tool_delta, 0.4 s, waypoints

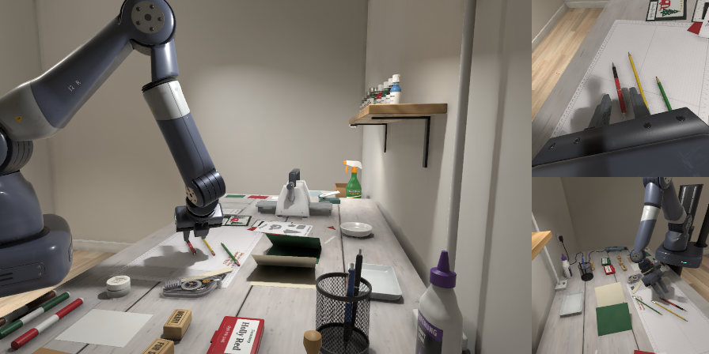R -191 272 837, -27 69 67, 92 -1 38, 35. Camera 323, 0 14 99, 100 0 0

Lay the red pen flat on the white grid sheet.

R555499448500500500525
